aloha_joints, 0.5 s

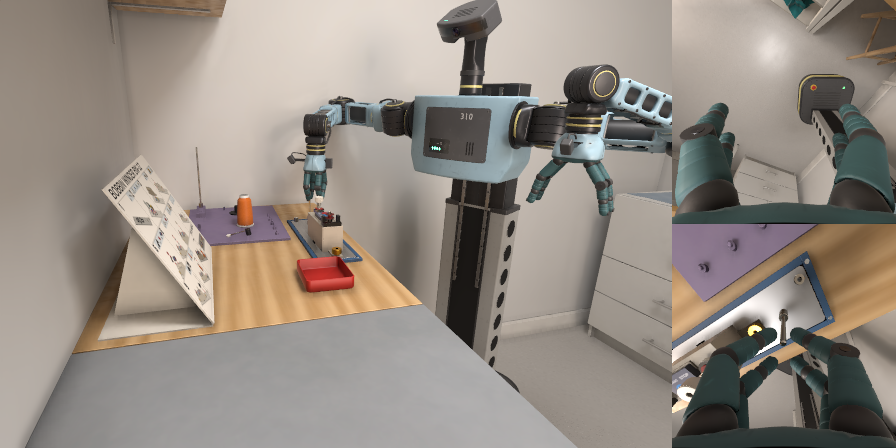R joints 74 102 -80 136 -92 84 3, 310 -361 107, 0 -1 -100, -84 -54 0, 13, tips 19 -15 131, 19 14 131, -19 15 131, -19 -15 131. L joints 100 103 -78 137 -75 106 -54, 285 360 219, 0 0 -100, 0 -100 0, 112, tips 19 66 131, 19 -66 131, -19 -66 131, -19 66 131. Torso joints 680. Base. Camera 1187 594 406, -68 -67 -29, -70 71 2
[1.752, 1.798, -1.367, 2.400, -1.311, 1.856, -0.935, 1.00, 0.019, 0.066, 0.131, 0.019, -0.066, 0.131, -0.019, -0.066, 0.131, -0.019, 0.066, 0.131, 1.289, 1.773, -1.389, 2.379, -1.608, 1.464, 0.044, 0.11, 0.019, -0.015, 0.131, 0.019, 0.014, 0.131, -0.019, 0.015, 0.131, -0.019, -0.015, 0.131, 0.680, 0.000, 0.000, 0.000]

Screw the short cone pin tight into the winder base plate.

[1.752, 1.798, -1.367, 2.400, -1.311, 1.856, -0.935, 1.00, 0.019, 0.066, 0.131, 0.019, -0.066, 0.131, -0.019, -0.066, 0.131, -0.019, 0.066, 0.131, 1.268, 1.847, -1.382, 2.357, -1.586, 1.441, -1.392, 0.12, 0.019, -0.014, 0.131, 0.019, 0.014, 0.131, -0.019, 0.015, 0.131, -0.019, -0.015, 0.131, 0.680, 0.000, 0.000, 0.000]
